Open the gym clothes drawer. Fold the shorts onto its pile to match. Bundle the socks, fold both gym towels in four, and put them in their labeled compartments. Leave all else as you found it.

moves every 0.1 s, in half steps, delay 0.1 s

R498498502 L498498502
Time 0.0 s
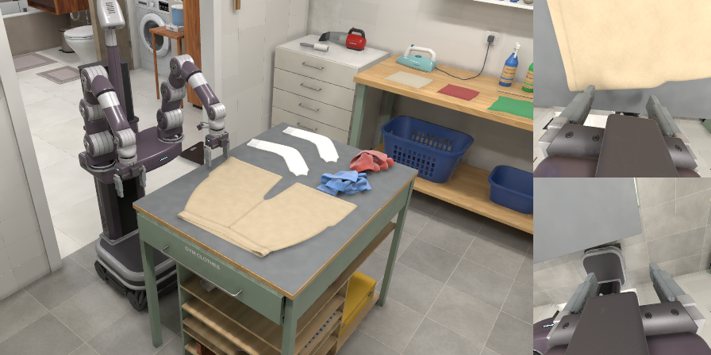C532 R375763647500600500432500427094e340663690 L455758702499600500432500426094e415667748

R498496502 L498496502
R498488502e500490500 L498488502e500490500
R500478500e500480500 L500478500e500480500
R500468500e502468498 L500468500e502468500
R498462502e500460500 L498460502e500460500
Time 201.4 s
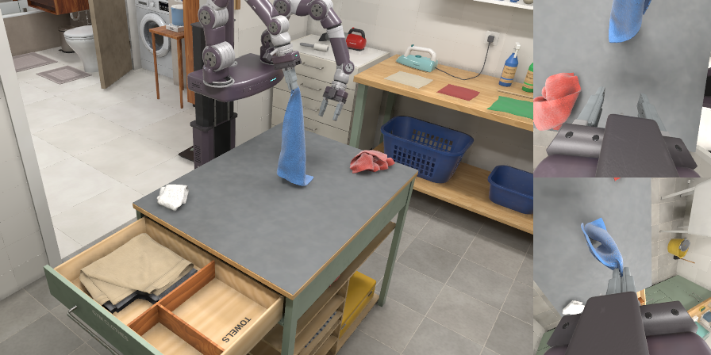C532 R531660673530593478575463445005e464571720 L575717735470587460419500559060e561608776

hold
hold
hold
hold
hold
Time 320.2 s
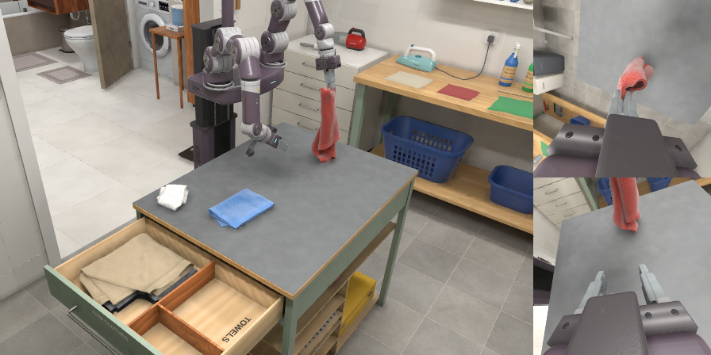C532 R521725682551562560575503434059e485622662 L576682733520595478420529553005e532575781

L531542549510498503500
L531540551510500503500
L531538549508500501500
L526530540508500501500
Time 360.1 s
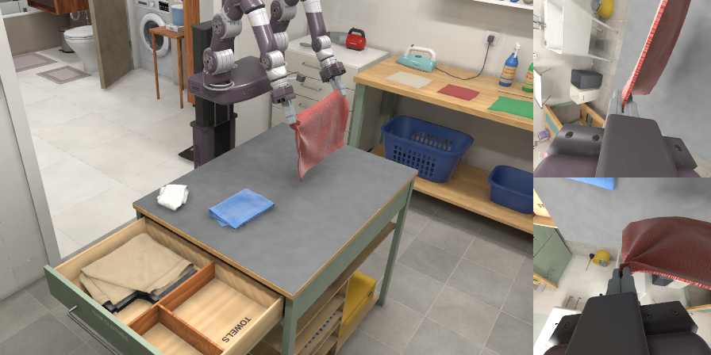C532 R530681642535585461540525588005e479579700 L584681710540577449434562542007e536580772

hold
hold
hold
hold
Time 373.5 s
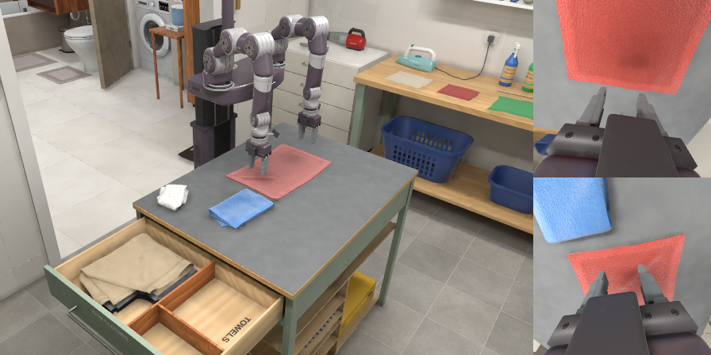C532 R499748664500600500422500562054e497619669 L555748737500600500422500562056e553619740

R484560502 L490560501
R488554503500500498500 L492554501
R494542503 L494544503
R498532502 L496534502
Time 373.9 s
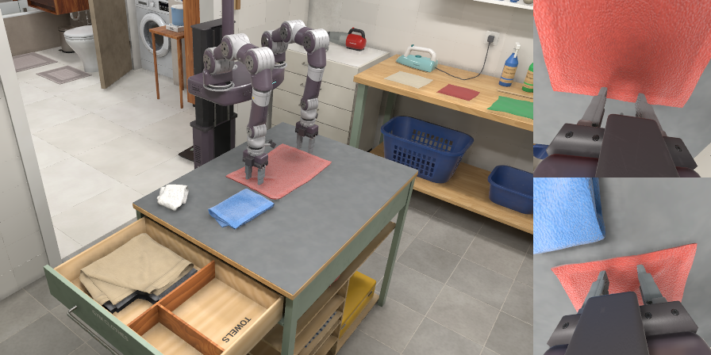C532 R497760664500600500422500562052e497631665 L553760736500600500422500562053e554631736

R498526502 L498528504
R498518504 L500516502
R500508502 L500508502
R500502502 L500504502500500498497
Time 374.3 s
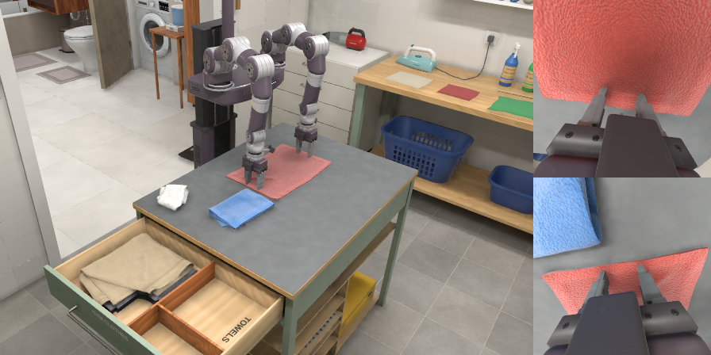C532 R496765664500600500422500562052e497637663 L553764736500600500422500562053e555637735

hold
L500504502500500500500
hold
hold
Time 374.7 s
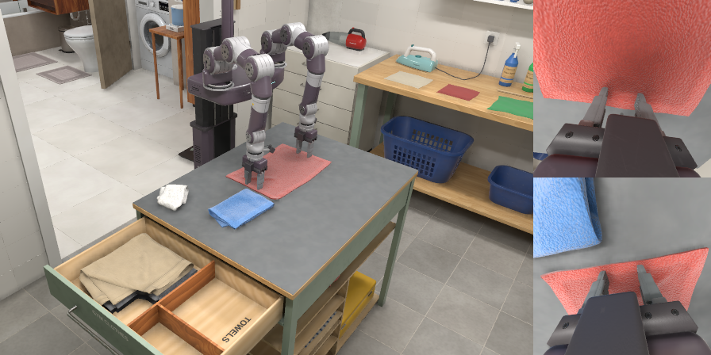C532 R496765664500600500422501562052e498637663 L553765736500600500422500562050e554637734

hold
R500502502500500500493 L500504502500500500496
hold
hold
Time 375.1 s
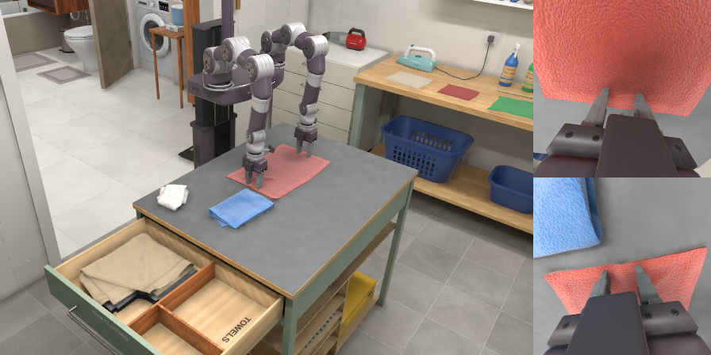C532 R496765664500600500422500562045e498637663 L553765736500600500422500563046e554637735

hold
R500502502500500500493 L500504502500500500493
hold
hold
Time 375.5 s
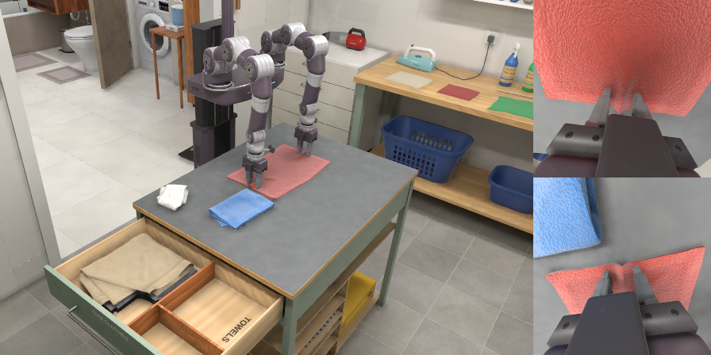C532 R496765664500600500422500562038e498637663 L553765736500600500422500563040e554637735

hold
R500502502500500500494 L500504502500500500493
hold
hold
hold
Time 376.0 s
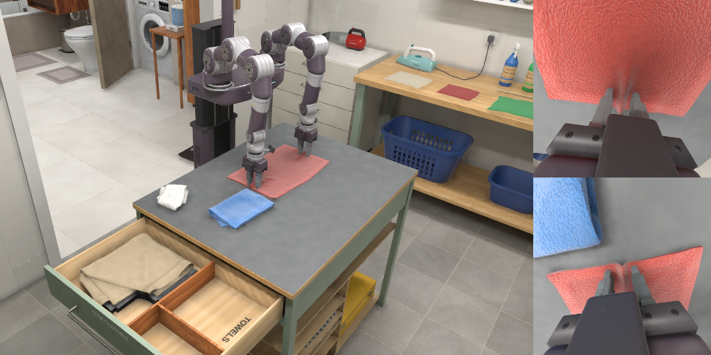C532 R496765664500600500422500562033e498637663 L553765736500600501422500563033e554637735

R500502502500500500493 L500504502498500500494
hold
hold
hold
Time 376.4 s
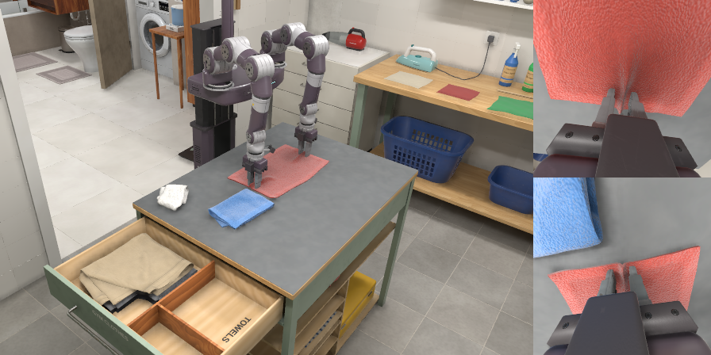C532 R496765664500600500422500562026e498637664 L553765736500600500422500563027e555637735

R498502504500500500494 L500504502500500500493
hold
hold
hold
R498502504500500500493 L500504502500500500493
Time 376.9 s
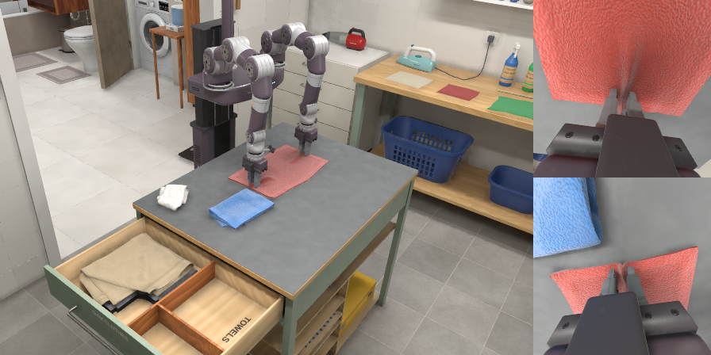C532 R496765664500600499422501562020e498637664 L553765736500600500422500563020e555637735

hold
hold
hold
R500502502500500502493 L500504502500500500493
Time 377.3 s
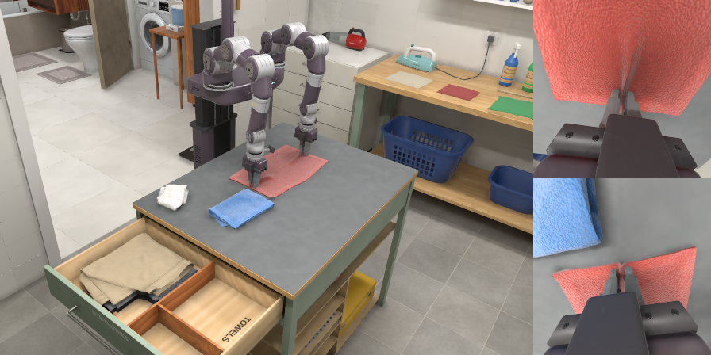C532 R496765664500600499422501562014e498637664 L553765736500600500422500563014e555637735

R500502502500500502493 L500504502500500500493
R500502502500500500500
hold
hold
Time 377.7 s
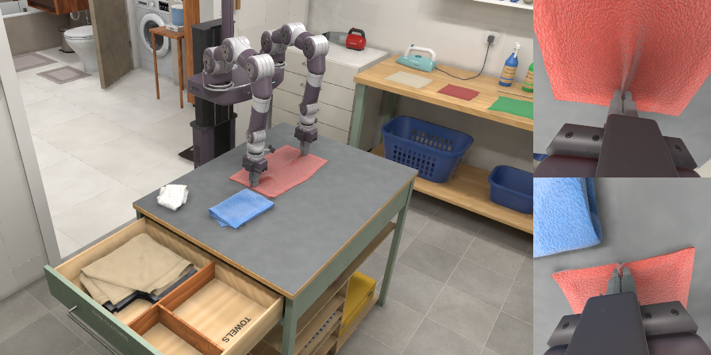C532 R496765664500600499422500562005e498637664 L553765736500600500422500563006e555637735

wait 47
R500496502 L500496504
R498486502 L500488504
R498474502 L500474502
R498460502 L498460502
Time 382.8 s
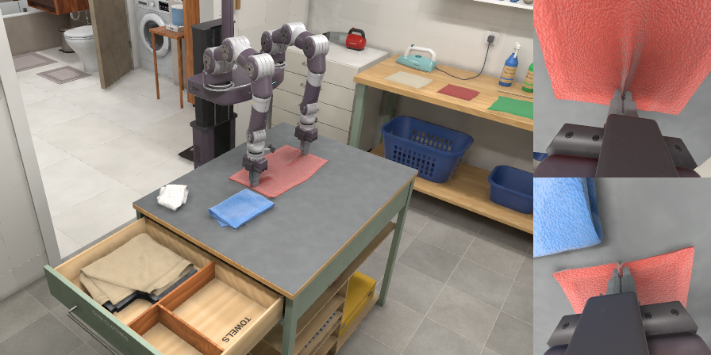C532 R496764664500600499422500562005e498636664 L553764736500600500422500563006e555636735

R498448502498500498500 L498448502498500498500
R500438500496500496500 L502440502496500496500
R504430498496500496500 L506430499494500497500
R506424495496500496500e490428519 L506424499496500496500e490428523
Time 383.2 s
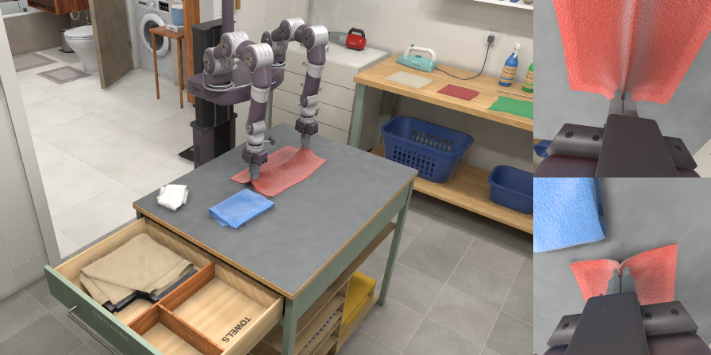C532 R496754664501600498422502562005e496626666 L554754736501600498422502563006e553626737

R508424495496500496500 L508424497496500496500
R511428493494500497500 L511428493494500497500
R519434486493500495500 L519434486493500495500
R530434477491500493500 L530434477491500493500
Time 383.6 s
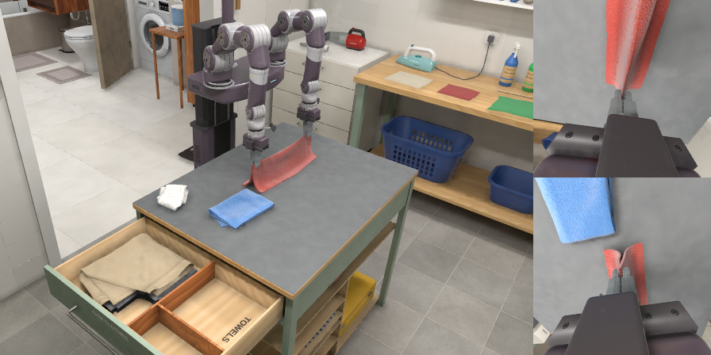C532 R498738663504600494422507562005e493611671 L555738735504600494422507563006e551611743

R543442468489500493500 L543442468489500493500
R553454461489500493500 L553454461489498493500
R556472457491500493500 L556472457491500493500
R556490457493500493500 L556488457493500493500
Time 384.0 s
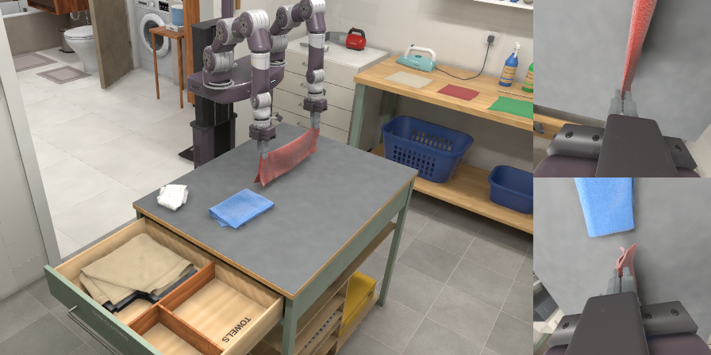C532 R506726656509599487422515561005e492601677 L564726728509599487423515561006e549601749

R556498457493498493500 L556498457493500493500
R558500454493500493500e514524501 L558502456493500493500e525516490
R560502454493500493500e516528498 L562502454493500493500e527520487
R562504456493500493500e520530494 L560504454493500493500e523524488
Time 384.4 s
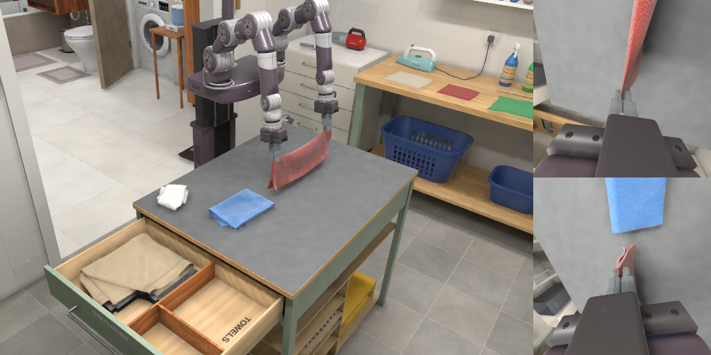C532 R518725646514598483423521560005e495604677 L576725718513598483424521561006e553604749

R553504463493500495500 L551504461493500493500e519524490
R536504473496500496500 L536504475e513520493
R517500488 L519502488e508510497
R504498500498500498500 L504500498498498498500e504504500
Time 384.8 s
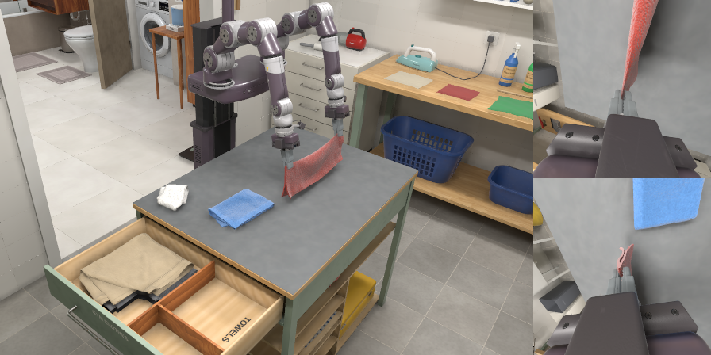C532 R529726638517596480424526560005e498609676 L586726710517596479424526560006e557608747

L498498504e500500500
R498498502 Le500500500
hold
hold
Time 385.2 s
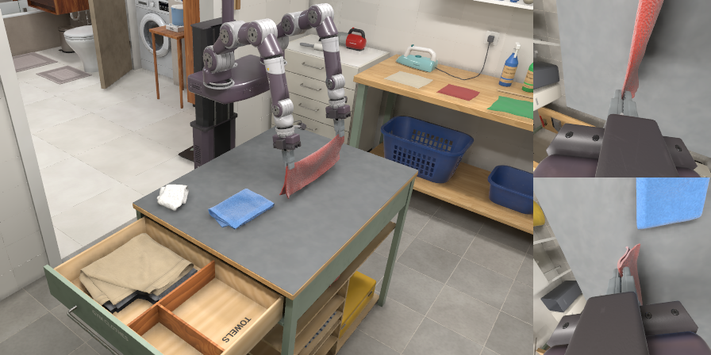C532 R530726637517596479424527559005e498609676 L587726710517596479424527559006e557608747

hold
hold
L498498502
hold
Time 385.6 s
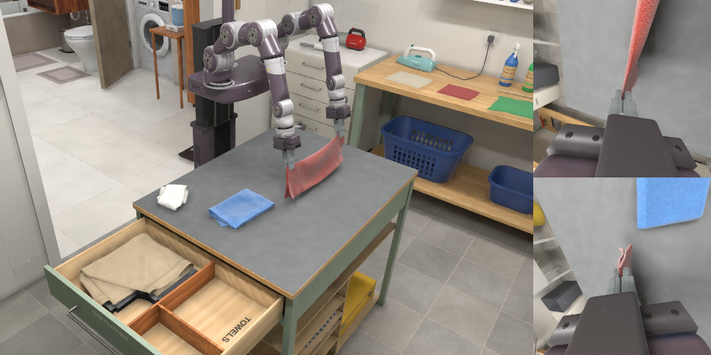C532 R530727637517596479424527559005e498609676 L587726709517596479424527559006e558609747

hold
hold
hold
hold
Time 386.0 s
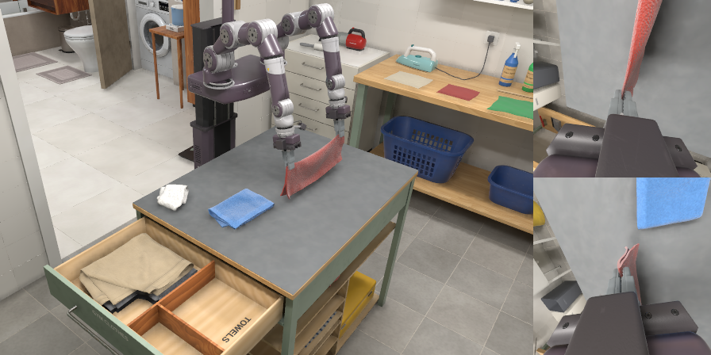C532 R530726637517596479424527559005e498609676 L587726709517596479424527559006e557609747

hold
hold
hold
hold
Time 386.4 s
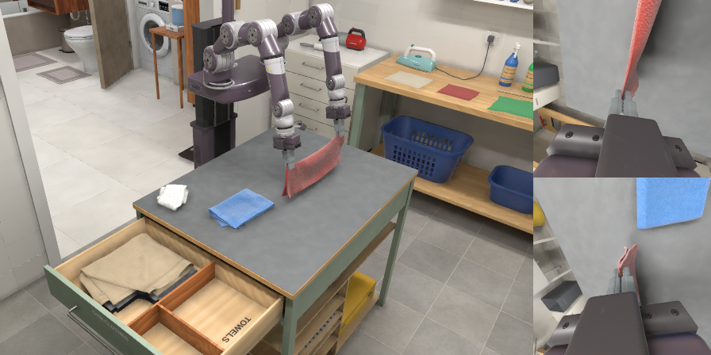C532 R530726637517596479424527559005e498609676 L587726709517596479424527559006e557609747

hold
R493504507498500498500 L493506507498500498500
R487512511496500496500 L487514513496500496500
R479522516493500495500 L480522518493500495500
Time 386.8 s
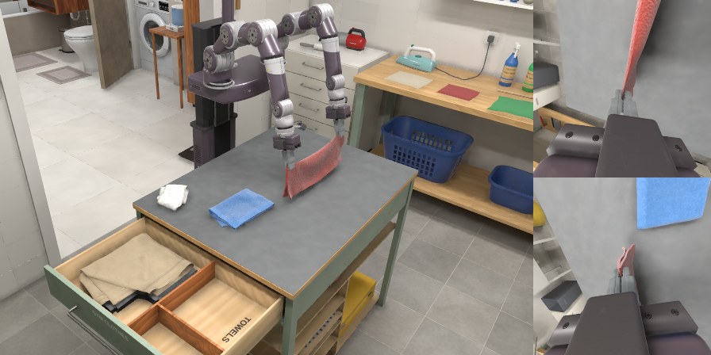C532 R529727638518596479424527559005e498610676 L587727710518596478424527559006e558609746

R472528521491500493500 L474528523491500493500
R466530525489500493500 L468530527489500493500
R462530528487500493500 L465530529487502493500
R463532530487500493500 L463530530487500493500
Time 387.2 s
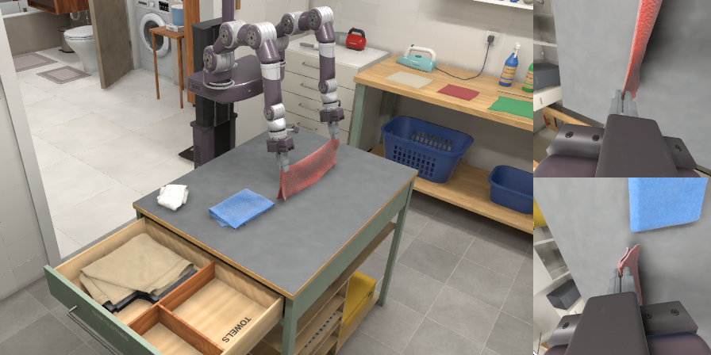C532 R524733641522594473426534558005e498612675 L582733714522594473426534558006e558612745

R465532531487500491500 L465532529487500491500
R465534529489500491500 L465536529487500493500
R465536529489500493500 L465538529489500493500
R466536527487500493500 L466538525487500493500
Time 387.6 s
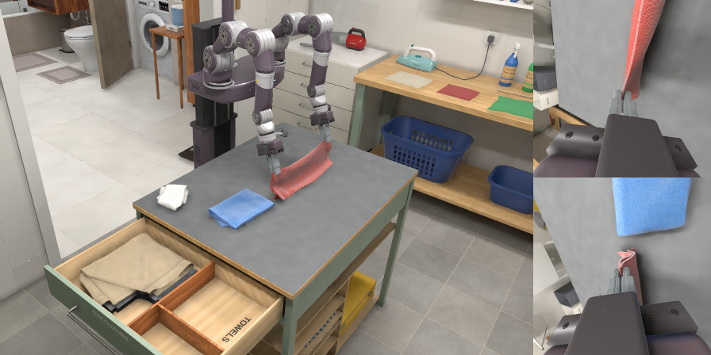C532 R517740647527590465428543554005e497619673 L575740720526590465428543554006e558619743

R468536527487500493500 L468538525487500493500
R470536525489500493500 L470536525487502493500
R472534523489502495500 L472534525489502495500
R476534520489502495500 L474534523491500495500
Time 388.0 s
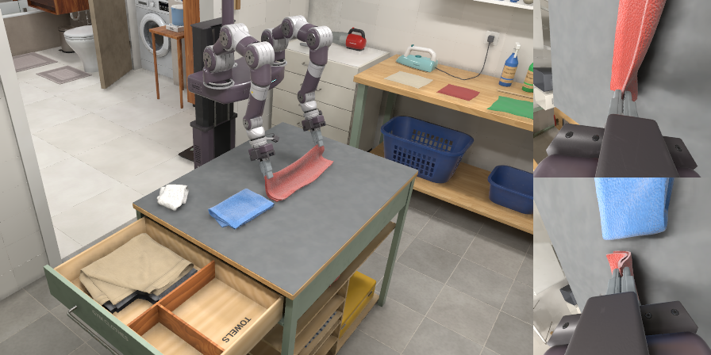C532 R510748652531585458430551550005e497630671 L568748725531585457430551551006e558631739

R478532520491500495500 L476534520491500495500
R478530518491500495500 L478530518492500497500
R479526516491500495500 L480526518492500497500
R479522516494500497500 L481524516494500497500
